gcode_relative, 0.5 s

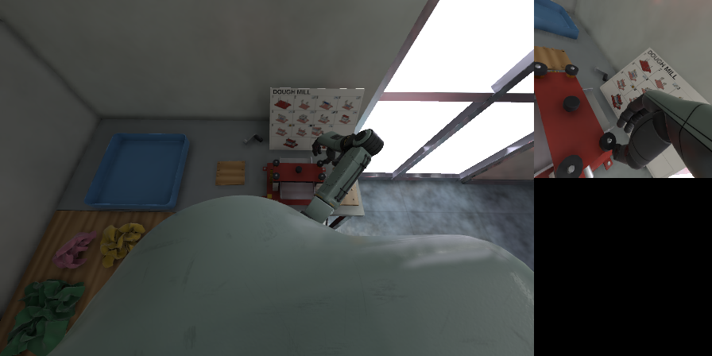R 464 -413 946, 0 1 -100, 99 16 0, 32, tips 18 32 148, 30 84 150, 8 84 150, -13 48 80. Base. Camera 89 -25 1699, 43 -15 -89, -34 -94 0

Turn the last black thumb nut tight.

G91 G1 X3.1 Y38.2 Z-0.4 A0.0 B0.0 C0.0 S36.9
M100 (thumb) 3.0 -3.1 0.6
M100 (base) 0.1 0.0 -0.1
